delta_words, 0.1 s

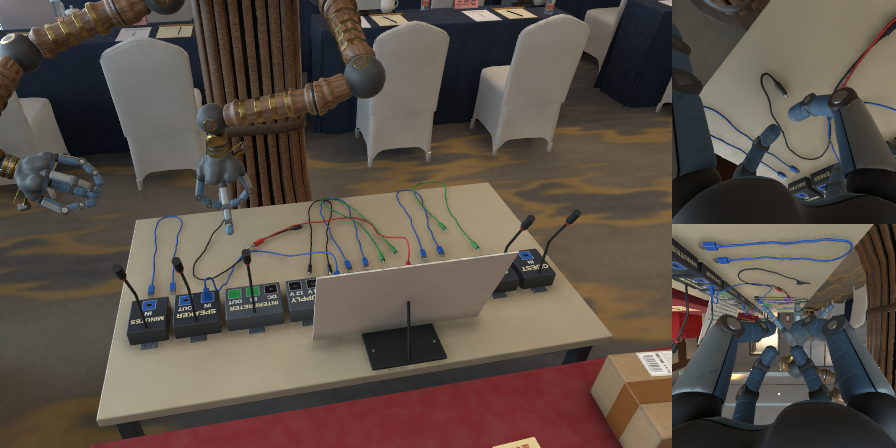R -641 742 1138, 86 49 17, 20 -62 76, 38, tips 0 -29 179, 28 0 179, 0 29 179, -29 0 179. L -325 869 1255, 0 100 0, 97 0 25, 23, tips 0 22 163, 144 0 160, 0 -21 163, -143 0 160. Base. Camera 965, 0 60 80, 100 0 0

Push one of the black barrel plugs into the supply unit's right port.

R right 0 close 1t500500500i500500500m500500500r501500500 L right 1 down 15 cw 7 open 1t500500500i503500497m500500500r496500496 B500500500
